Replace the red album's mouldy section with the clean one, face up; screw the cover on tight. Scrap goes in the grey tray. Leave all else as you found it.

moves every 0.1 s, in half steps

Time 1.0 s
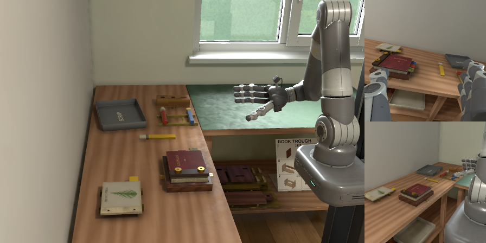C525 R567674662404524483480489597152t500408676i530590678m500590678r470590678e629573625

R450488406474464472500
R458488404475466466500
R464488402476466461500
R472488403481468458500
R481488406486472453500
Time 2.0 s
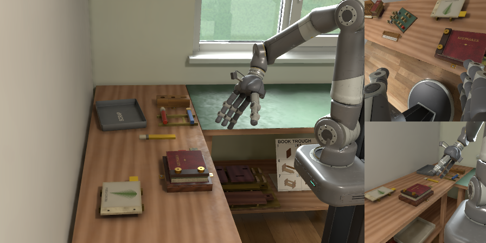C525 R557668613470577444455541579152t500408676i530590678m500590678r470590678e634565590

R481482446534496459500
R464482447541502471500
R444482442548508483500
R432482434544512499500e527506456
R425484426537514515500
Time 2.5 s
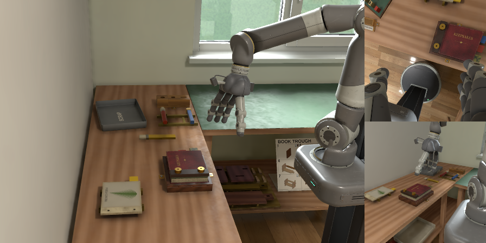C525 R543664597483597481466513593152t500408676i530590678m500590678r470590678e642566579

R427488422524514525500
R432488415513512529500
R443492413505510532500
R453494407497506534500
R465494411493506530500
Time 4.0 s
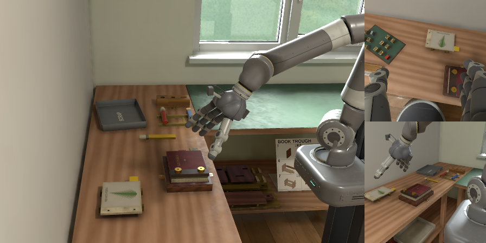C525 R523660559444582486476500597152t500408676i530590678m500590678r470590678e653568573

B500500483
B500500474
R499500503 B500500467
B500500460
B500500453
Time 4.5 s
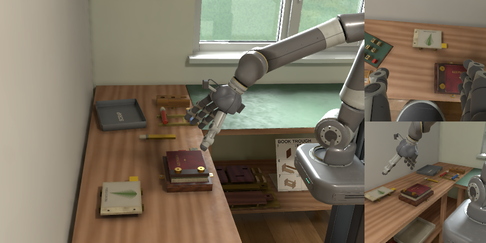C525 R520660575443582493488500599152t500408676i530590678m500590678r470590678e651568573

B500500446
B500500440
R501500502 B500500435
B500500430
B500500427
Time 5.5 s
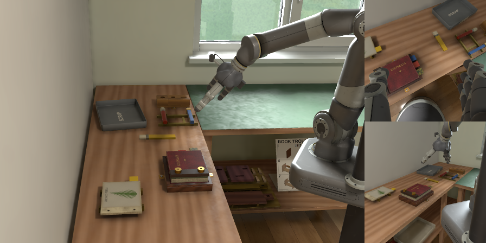C525 R531660647448582524543500591152t500408676i530590678m500590678r470590678e642568575

B500500421
B500500423
B500500425
B500500429
B500500434
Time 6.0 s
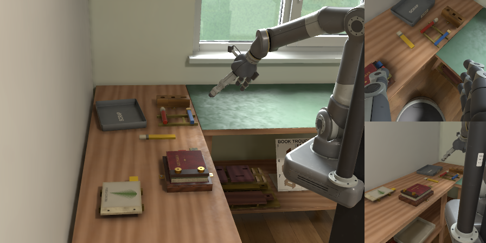C525 R553660679457582538567500575152t500408676i530590678m500590678r470590678e638568579

R499500498 B500500439
B500500444
B500500451
B500500458
B500500465
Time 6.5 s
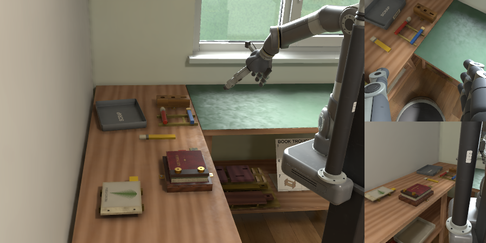C525 R572660697465582546580500560152t500408676i530590678m500590678r470590678e636568581

R499500498 B500500472
B500500480
B500500489
R499500498 B501500496
B508500500
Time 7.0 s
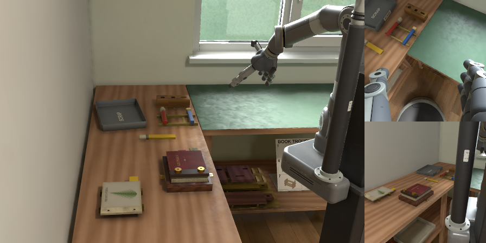C525 R577660700468582548583500556152t500408676i530590678m500590678r470590678e635568582

B519500501
B531500501
B542500501
B550500500
B557500500
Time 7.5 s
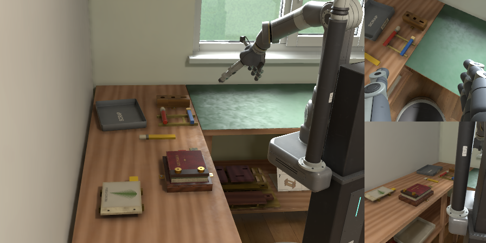C525 R566660719468582548583500556152t500408676i530590678m500590678r470590678e626568598

B561500500
B563500501
B563500501
B561500500
B556500500
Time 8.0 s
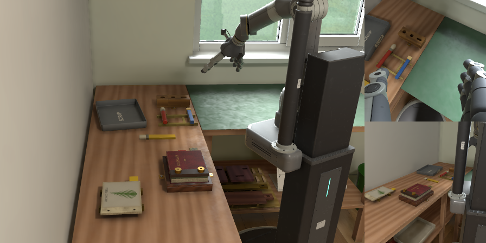C525 R548660749468582548583500556152t500408676i530590678m500590678r470590678e608568628

B548500500
B539500500
B529500500
B518500500
B507500501
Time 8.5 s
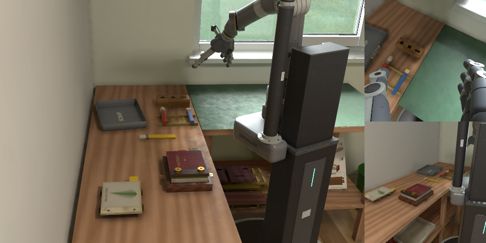C525 R540660763468582547583500556152t500408676i530590678m500590678r470590678e598568645

B501500505
B499500511
B500500519
B500500527
B500500535
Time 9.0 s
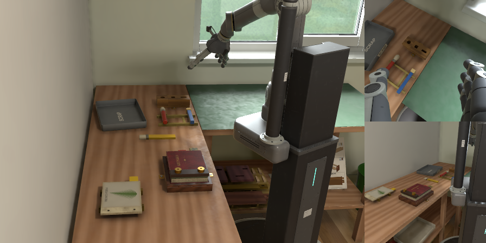C525 R532660758464582545579500562152t500408676i530590678m500590678r470590678e599568644

R499498498 B500500541
B500500547
B500500553
R499500498 B500500559
B500500564
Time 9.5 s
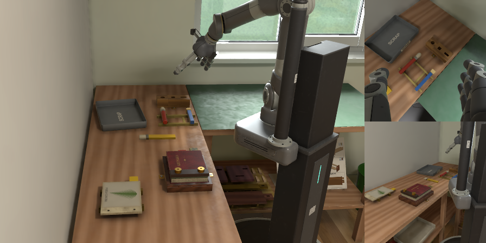C525 R513660739456582537565500576152t500408676i530590678m500590678r470590678e601568641

B500500568
B500500572
B500500576
B500500578
R500500500 B500500579
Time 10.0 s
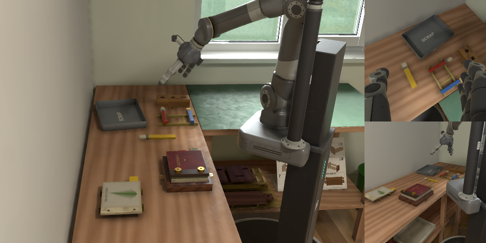C525 R493660706447582523540500592152t500408676i530590678m500590678r470590678e605568638

B500500581
B500500582
B500500581
B500500580
B500500578
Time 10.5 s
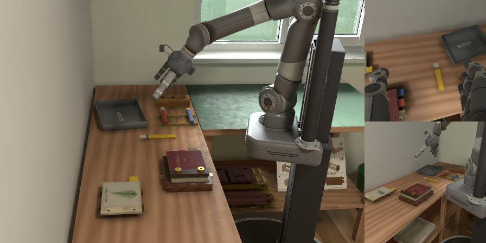C525 R482660666443582506510500600152t500408676i530590678m500590678r470590678e610568636

B500500575
B500500572
B500500568
B500500564
B500500559
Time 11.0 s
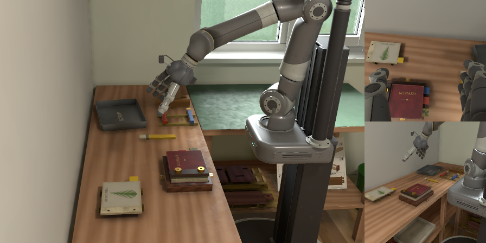C525 R484660631443582490483500599152t500408676i530590678m500590678r470590678e615568635

B500500554
B500500548
B500500541
R499500503 B500500534
B500500527
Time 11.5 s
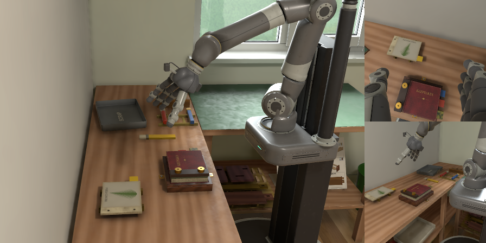C525 R489660610446582481467500594152t500408676i530590678m500590678r470590678e618568636

B500500520
B500500512
R498500501
hold
hold
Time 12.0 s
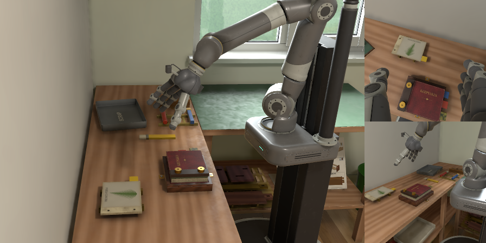C525 R490660606446582480464500593152t500408676i530590678m500590678r470590678e618568636

hold
hold
Ri500506497r500506497
Ri500517492r500517492
Ri500524487r500524487
Ri500527483r500527483
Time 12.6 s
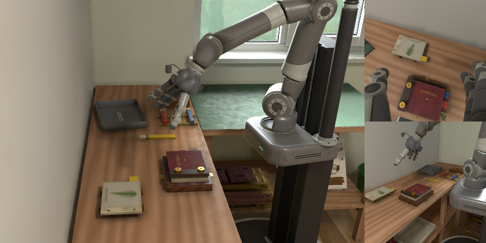C525 R490660606446582480464500593152t500407676i530609669m500590678r470609669e618568636

Ri500519486r500519486
Ri500511491r500511491
hold
Ri500504496r500504496
Ri500503497r500503497
Re497498511
Ri500504497r500504497e495496519
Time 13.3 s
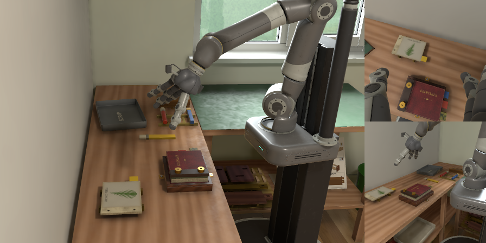C525 R490660606446582480464500593152t500407676i530622659m500590678r470622659e618568637

Re495496522
Ri500502498r500502498e495498522
Re495498522
Re495498522
Re494496520
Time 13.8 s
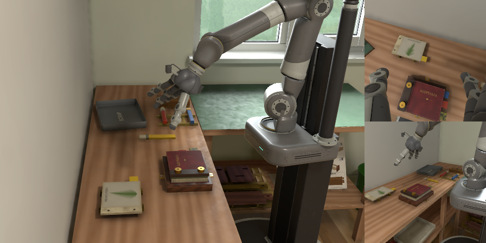C525 R490660606446582480464500593152t500407676i530625657m500590678r470625657e616567643

Re494498518
Re494498518
Re495498519
Re494498518
Re494500518
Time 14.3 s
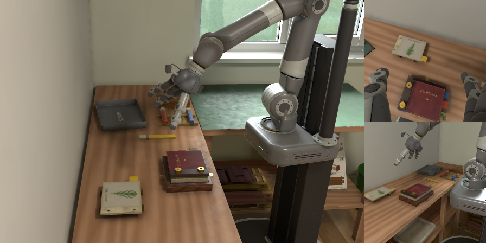C525 R490660606446582480464500593152t500407676i530625657m500590678r470625657e615566648

Re494500518
Re494500518
hold
Re494498518
hold
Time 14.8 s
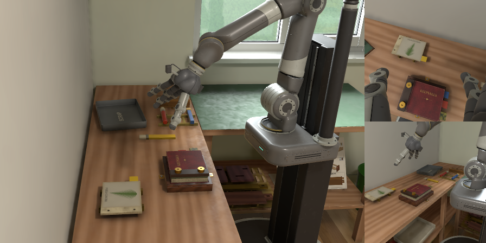C525 R490660606446582480465500594152t500407676i530625657m500590678r470625657e613566653

Re492500519
hold
Re492500519
hold
Re492502519
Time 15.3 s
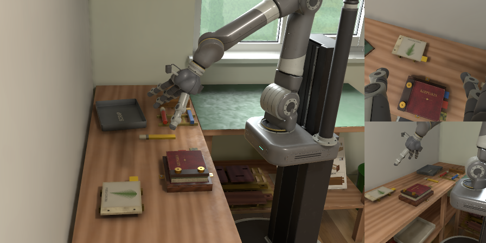C525 R490660606446582480464500593152t500407676i530625657m500590678r470625657e611566657

Re492502521
Re492500519
Re492500519
hold
Re492502519
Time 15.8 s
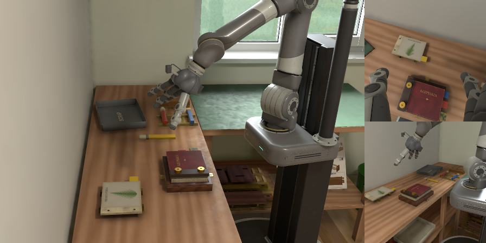C525 R490660606446582480464500593152t500407676i530625657m500590678r470625657e609566662

Re490502522
Re491502520
Re491502520
Re489504521
R500500500499502498500t500505500m500495500
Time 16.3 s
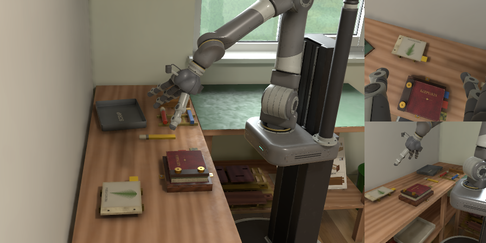C525 R490660606446582480464500593152t500407676i530625657m500590678r470625657e606567668

R502504499495508496500t500512500m500488500e493500504
R504512495493514492500m500489500
R504518495488522488500t500510499m500489499
R505520492487526487500t500508499m500489499
R507520491486528485500t500507500m500489500
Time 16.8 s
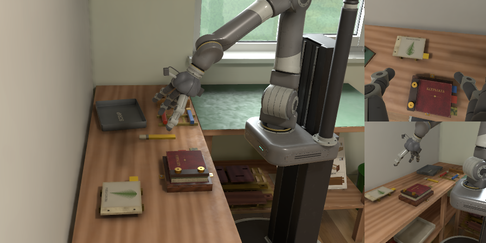C525 R491664605450585481480510598128t500422676i530625657m500573678r470625657e604567665

R505520492486530485500t500507500m500488500
R506520494487530487500t500507500m500487500
R507522491487530487500t500507500m500488500
R506522494489530486500t500508500m500488500
R505520492489530486500t500508500m500488500
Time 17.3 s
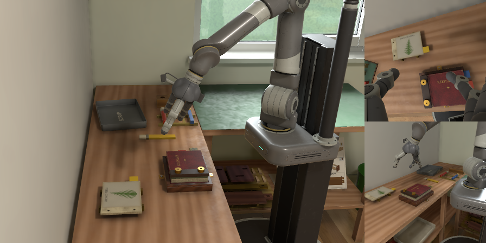C525 R493669603457589484512523597100t500432676i530625657m500555678r470625657e600566658

R507522491489530486500t500509500m500488495
R508522493489530486500t500510500m500488490
R506520494489530486500t500510499m500487483
R506520494492530486500t500510500m500489487
R505522492493532488500t500509500m500490492
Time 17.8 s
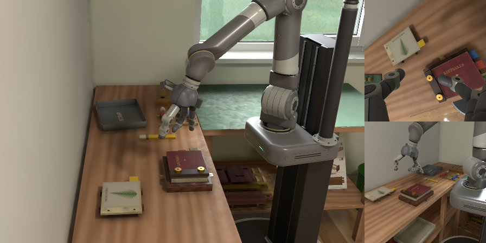C525 R495676601466593487543528586066t500444676i530625657m500534662r470625657e596565652

R507522491493532488500t500512493m500497498
R508522493492532486500t500512489m500495499
R506520494493532488500t500511485
R505520492493532488500t500512487
R505522492493532488500t500510491
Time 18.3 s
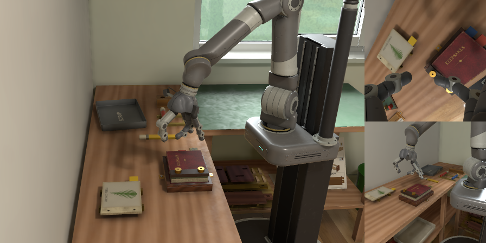C525 R497682599473596490571527565042t500463662i530625657m500528660r470625657e591566645

R506522494496532489500t500508496
R506522494496532489500t500497505i500499501m500495499r500499501
R507522491496532489500t500502503i500494505m500486494r500494505
R505520492496530489500t500501500i500499500m500501500r500500499
R506516494497524490500t500504497i500501499r500501499e493504469
